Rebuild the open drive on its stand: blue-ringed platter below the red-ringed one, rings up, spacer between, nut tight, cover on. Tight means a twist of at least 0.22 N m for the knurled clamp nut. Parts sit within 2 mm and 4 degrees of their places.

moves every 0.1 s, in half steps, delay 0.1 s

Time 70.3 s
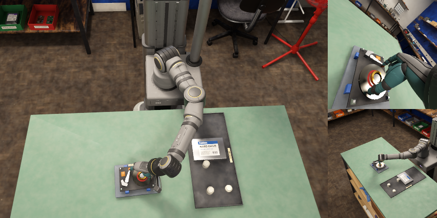C559 R483780338492600499408494540050t512496605i512582605m505537562e537738405

R456500485502474498500
R457500495500472498500
R460500504498472500500t500502500
R467500512500470500500t499505501
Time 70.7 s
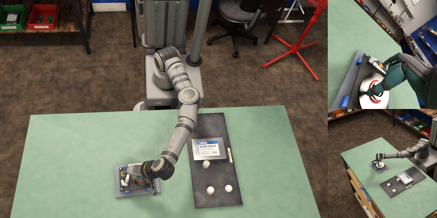C559 R477780335493600502404493527054t514493604i512582605m505537562e533737403

R476498519500470502500
R486498524500470500500t493508501e547488525
R499500526500470500500t490507501
R511500525500470500500
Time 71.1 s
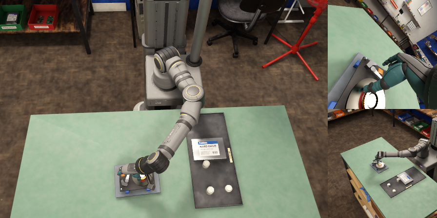C559 R472780336493600501401493511051t525496604i512582605m505537562e539735406

R524502518500468502500t485498500
R533502506500468502500t484493498
R538502496500468500500t487488498
R536502484500470500500t492485497
